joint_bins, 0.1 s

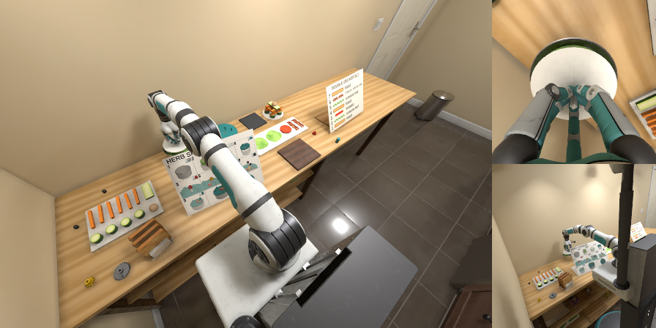R joints -3 66 39 0 74 -83, 802 46 975, 0 0 -100, 6 100 0, 6, tips 0 -9 146, 9 -3 147, 6 9 146, -8 10 146, -11 -4 147. Torso joints 722. Base. Camera 5 143 1662, 50 -36 -79, -59 -81 0

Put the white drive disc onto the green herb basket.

128 128 127 128 128 128 0 128 128 128 128 128 128 128 128 128 128 128 127 128 128 128 128 128 128 128
